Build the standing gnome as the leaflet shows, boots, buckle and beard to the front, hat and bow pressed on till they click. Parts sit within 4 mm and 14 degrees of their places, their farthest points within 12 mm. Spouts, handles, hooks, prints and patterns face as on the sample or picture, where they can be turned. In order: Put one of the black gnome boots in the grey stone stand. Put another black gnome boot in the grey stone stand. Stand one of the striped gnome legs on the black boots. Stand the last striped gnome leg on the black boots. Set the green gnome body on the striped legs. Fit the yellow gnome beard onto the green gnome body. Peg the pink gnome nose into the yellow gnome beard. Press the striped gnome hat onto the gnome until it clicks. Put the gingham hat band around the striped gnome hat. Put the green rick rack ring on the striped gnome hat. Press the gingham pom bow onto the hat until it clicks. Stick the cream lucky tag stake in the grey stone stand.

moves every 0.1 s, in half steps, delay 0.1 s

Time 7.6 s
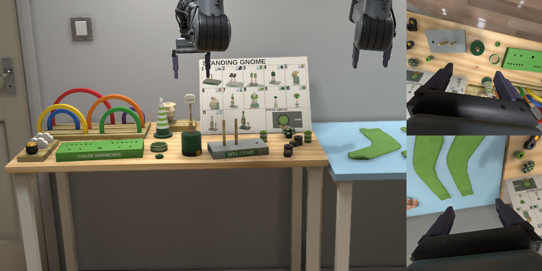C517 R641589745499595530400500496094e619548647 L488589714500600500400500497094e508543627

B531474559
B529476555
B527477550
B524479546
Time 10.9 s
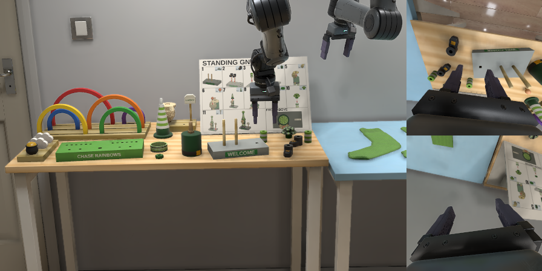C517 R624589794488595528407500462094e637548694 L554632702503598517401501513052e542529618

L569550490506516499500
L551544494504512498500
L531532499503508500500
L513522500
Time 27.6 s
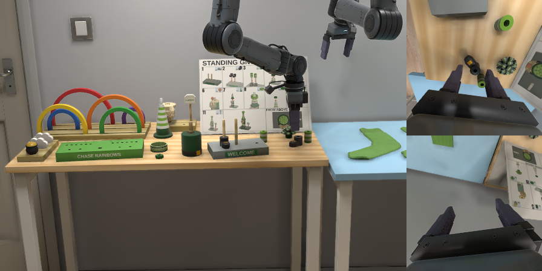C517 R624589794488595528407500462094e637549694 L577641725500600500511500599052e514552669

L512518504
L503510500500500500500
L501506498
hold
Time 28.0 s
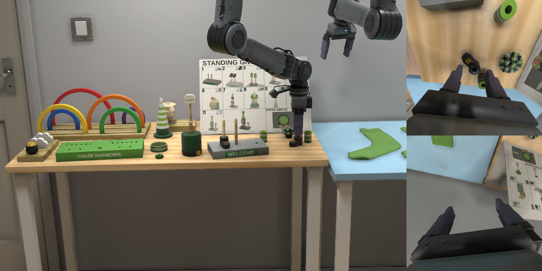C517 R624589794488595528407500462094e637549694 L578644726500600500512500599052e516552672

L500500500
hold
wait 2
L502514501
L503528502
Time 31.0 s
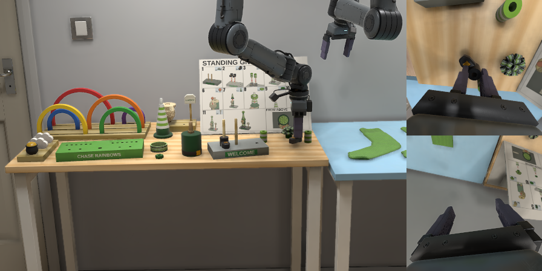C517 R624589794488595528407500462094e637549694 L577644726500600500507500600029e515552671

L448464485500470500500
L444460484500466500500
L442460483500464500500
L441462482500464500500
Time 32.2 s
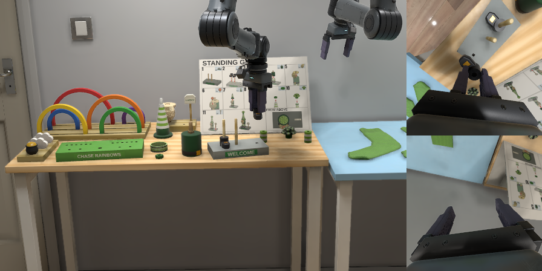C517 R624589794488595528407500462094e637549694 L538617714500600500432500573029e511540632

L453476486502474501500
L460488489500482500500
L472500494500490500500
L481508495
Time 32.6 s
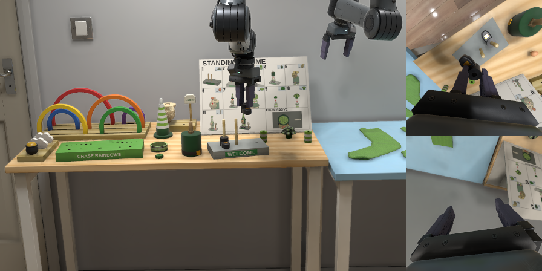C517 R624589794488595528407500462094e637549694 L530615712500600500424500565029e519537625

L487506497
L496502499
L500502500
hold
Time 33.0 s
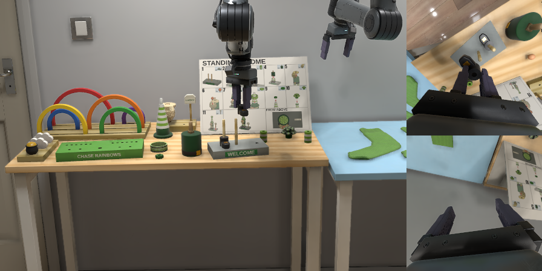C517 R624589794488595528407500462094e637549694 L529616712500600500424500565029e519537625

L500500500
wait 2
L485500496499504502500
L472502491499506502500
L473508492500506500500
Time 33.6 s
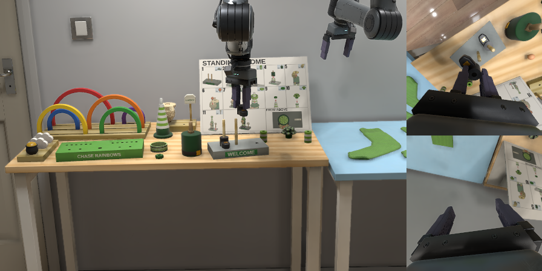C517 R624589794488595528407500462094e637549694 L526616712499600500425499566029e521536624

L485514493
L491518498
L496520499
L500524500
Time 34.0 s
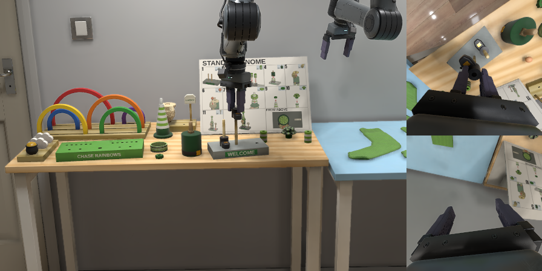C517 R624589794488595528407500462094e637549694 L523620710499600500426499568029e523537625

L500530500e501506508
L499544502e500508513
L500554500e491510518
L498560499
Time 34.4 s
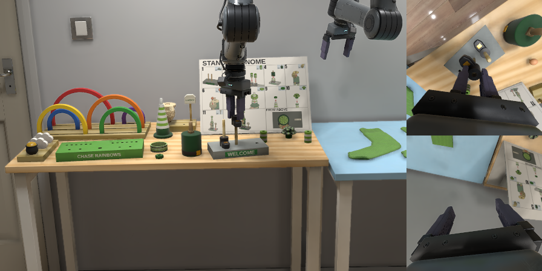C517 R624589794488595528407500462094e637548694 L523628710499600500426500568029e521538627

L500560500
L500550500
L500536500
L500526500
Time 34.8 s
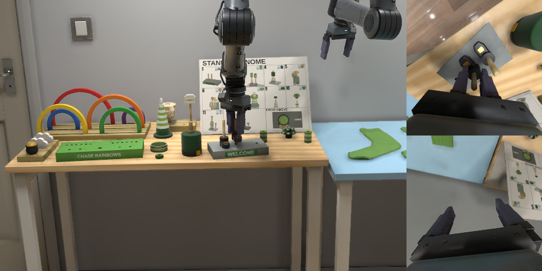C517 R624589794488595528407500462094e637548694 L523640710499600500426499568029e520541632

L500518500
L500510500
hold
hold
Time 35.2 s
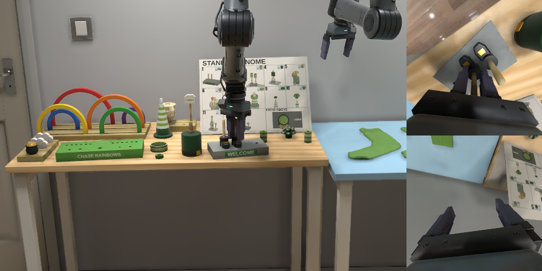C517 R624589794488595528407500462094e637548694 L523643710499600500426499568029e520541633

L500502500500500500510
L500502500500500500508
hold
hold
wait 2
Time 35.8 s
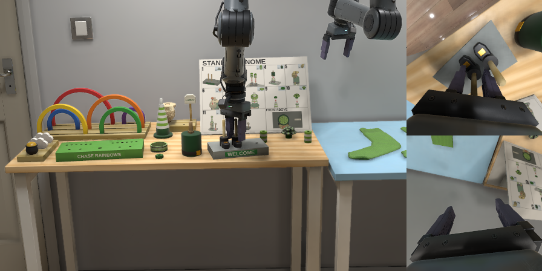C517 R624589794488595528407500462094e637548694 L523643710500600500426500568037e520542633

L500500500
hold
hold
hold
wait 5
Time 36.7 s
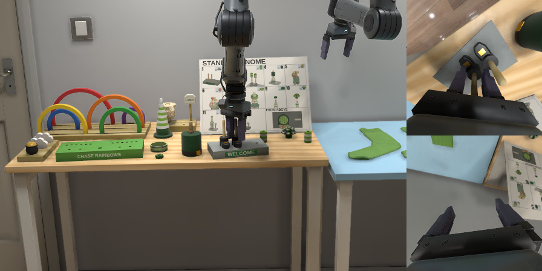C517 R624589794488595528407500462094e637548694 L523643710499600500426499568037e520542633

hold
hold
L500482500
L500462500
L500444500
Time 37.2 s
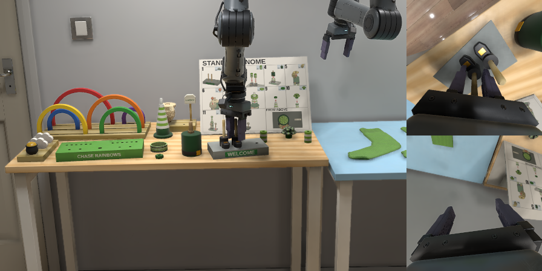C517 R624589794488595528407500462094e637548694 L523639710499600500426499568037e520540631

L500434500
L503430502
L510438510500502500511
L529472530500506500500
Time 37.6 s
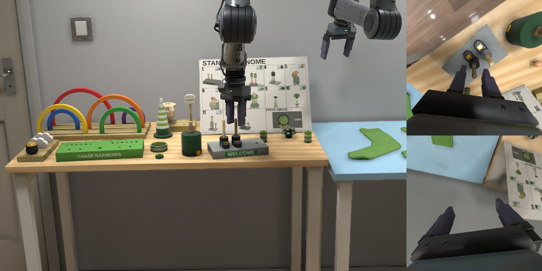C517 R624589794488595528407500462094e637548694 L524624711499600500427499568037e521538626

L550508554500508500500
L561530565498510499500
L564540567498512499500
L567542567500512500500
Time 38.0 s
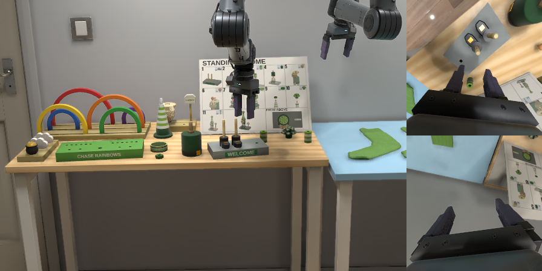C517 R624589794488595528407500462094e637548694 L535628722500600500431500573048e516545641

L561540565500510500500
L551538555501508498500
L541536542501508498500
L524530521
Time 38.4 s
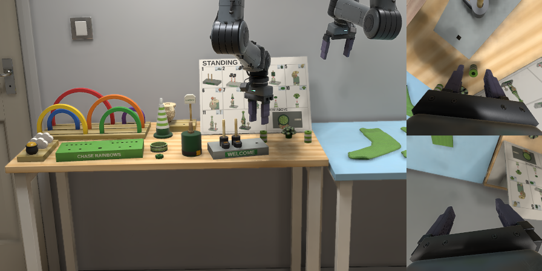C517 R624589794488595528407500462094e637548694 L547637735500600500437500578048e518550657

L510520510
L502512501
hold
L502502501
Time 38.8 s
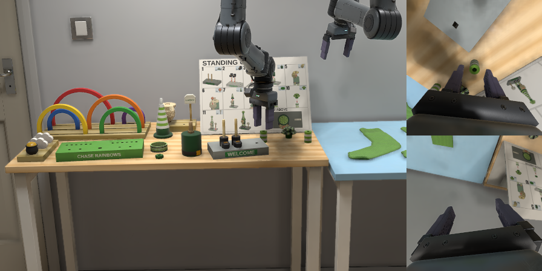C517 R624589794488595528407500462094e637548694 L549641737500600500438500578048e519551659

hold
L500500500
hold
hold
hold
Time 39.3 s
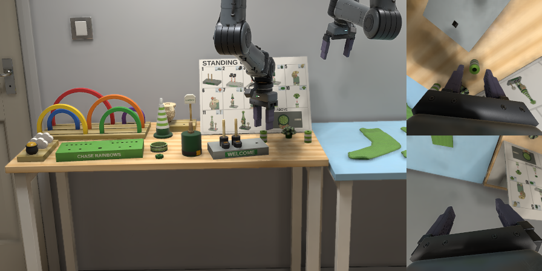C517 R624589794488595528407500462094e637548694 L549641737500600500438500578048e519551659

L500514500
L499528502
L500534503
L500534503
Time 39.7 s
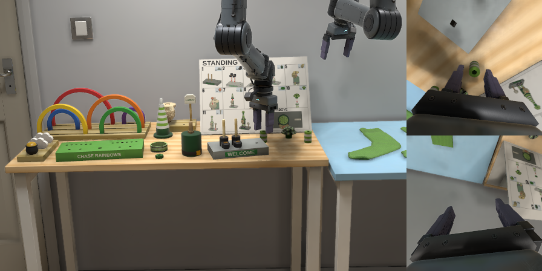C517 R624589794488595528407500462094e637548694 L549647738500600500438500578048e520551662

L501528498
L500518500
L500508500
hold
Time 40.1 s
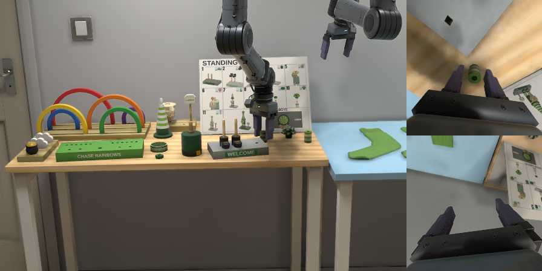C517 R624589794488595528407500462094e637548694 L549651738500600500438500578048e521552664

hold
L498500499500500500471
hold
L500500500
hold
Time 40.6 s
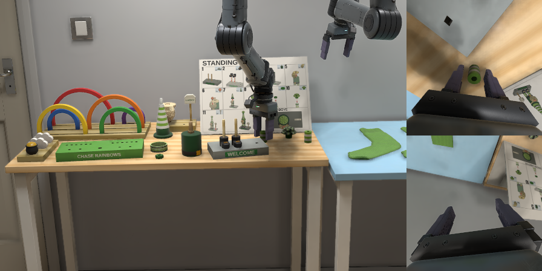C517 R624589794488595528407500462094e637548694 L549651737500600500438500578034e521552664

hold
hold
hold
L500500500500500500493
L500500500500500500504
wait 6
L500486500
L497468498
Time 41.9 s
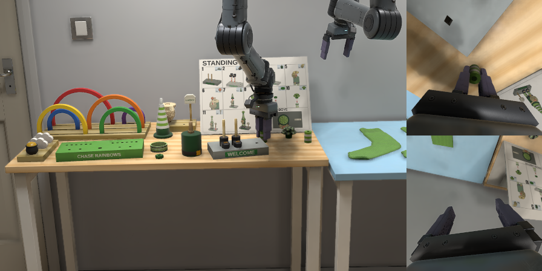C517 R624589794488595528407500462094e637548694 L549649737500600500438500578024e520552663

L487450490500504500500
L476438482500506500500
L464428472500506500500
L457422464498506499500
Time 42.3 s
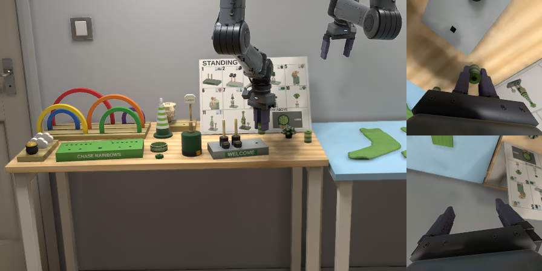C517 R624589794488595528407500462094e637548694 L545636734500600500441500580024e516549654

L449426458500508500500
L444432454500508500500
L438440452499508502500
L438448449499508502500
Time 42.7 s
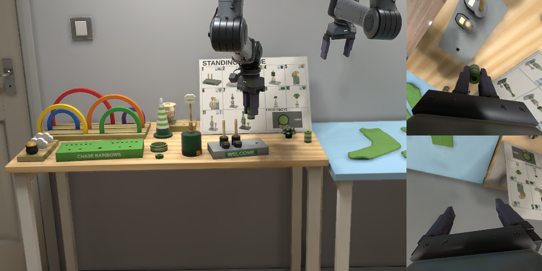C517 R624589794488595528407500462094e637548694 L534622726500600500445500583024e518544638

L432456447500508500500
L430464446500506500500
L440474451499506502500
L448482460499506502500
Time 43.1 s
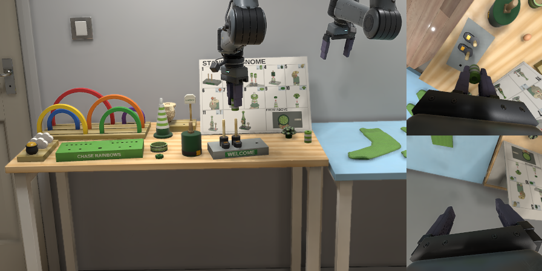C517 R624589794488595528407500462094e637548694 L518613713500600500450500587024e533538627

L464492472
L482500484
L491502493
hold
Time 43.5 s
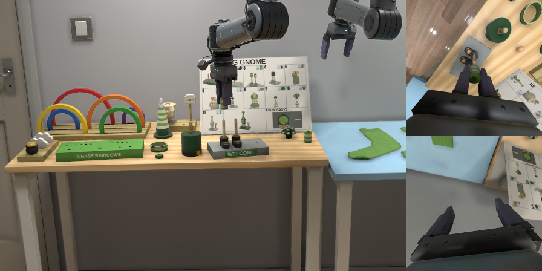C517 R624589794488595528407500462094e637548694 L513612709500600500451500587024e540536627

L500502500
hold
hold
hold
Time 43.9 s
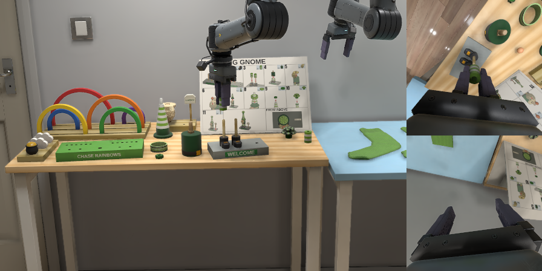C517 R624589794488595528407500462094e637548694 L513612709500600500451500587024e540537627

hold
L500516500
L500532500e480502497
L500534500500502500500e481504498
L502530501e482504501
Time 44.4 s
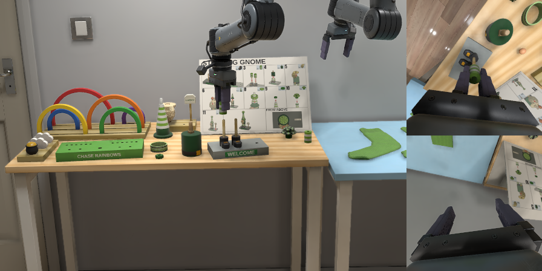C517 R624589794488595528407500462094e637549694 L513618709500600500452500588024e537537626

L500524500e479502501
L500522500e483502502
L500524500e483504502
L500530500e480504502
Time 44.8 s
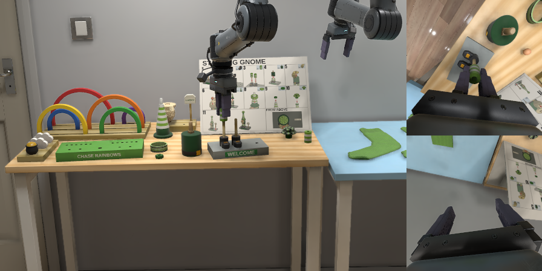C517 R624589794488595528407500462094e637549694 L513623709500600500452500588024e532538627

L500542500e475506506
L500550500e471508511
L500544500e479508511
L500534500e485506509
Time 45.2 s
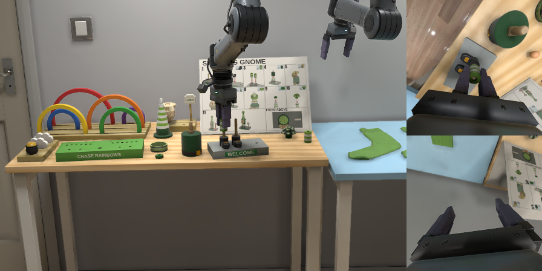C517 R624589794488595528407500462094e637548694 L513634709500600500452500588024e527539629

L500524500e491504508
L500516500e494502505
L500508500e496502502
Le500502500
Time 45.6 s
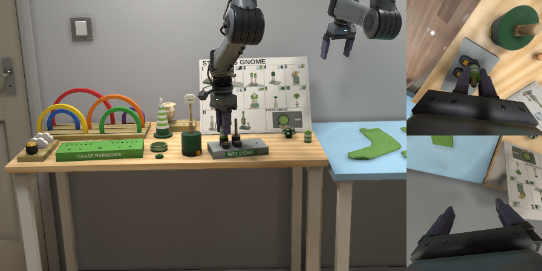C517 R624589794488595528407500462094e637548694 L513636709500600500452500588024e526540630

hold
hold
L500504500500500500510
L500504500500500500509
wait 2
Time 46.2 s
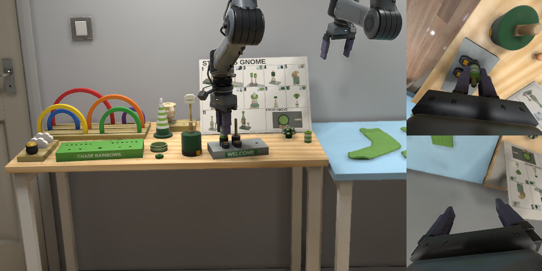C517 R624589794488595528407500462094e637549694 L513636709500600500452500588027e526540630

hold
hold
hold
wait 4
L500480500
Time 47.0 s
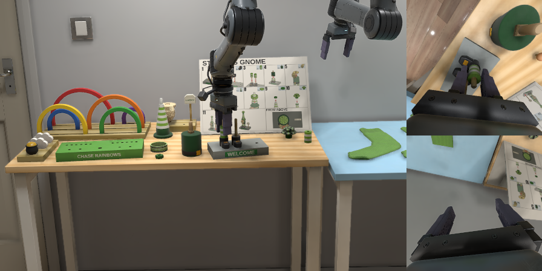C517 R624589794488595528407500462094e637549694 L513636709500600500452500588033e526540630

L500458500
L503440500
L513434503501500498515
L541442512502498497500
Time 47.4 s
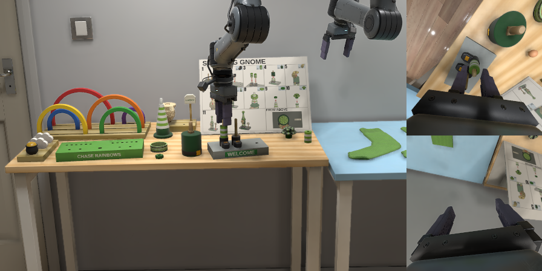C517 R624589794488595528407500462094e637549694 L514625709500600501452500588033e531538627

L573458524503494492500
L594478530505494491500
L604496533506494492500
L602510531506492492500
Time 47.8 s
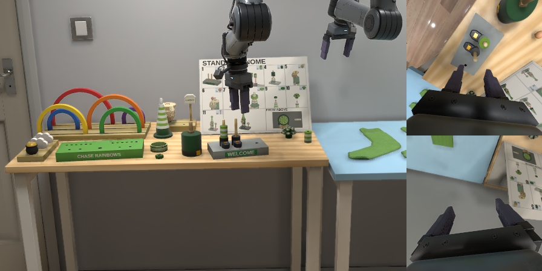C517 R624589794488595528407500462094e637549694 L536619716506600505447499585048e526538626

L602518531506492489500
L605526531506494489500
L602532531507494491500
L599536532506494492500e516524545
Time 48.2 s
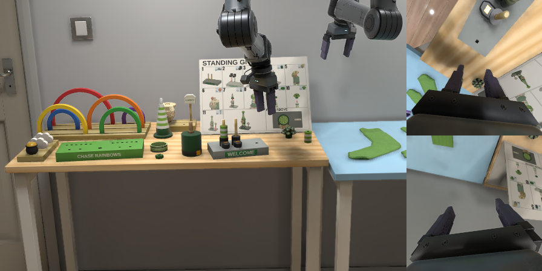C517 R624589794488595528407500462094e637549694 L558626722513599510443499582048e521543635

L601538530505494491500e534522547
L601538530506494489500e540520546
L594538530506494492500e542516543
L582536525506496492500
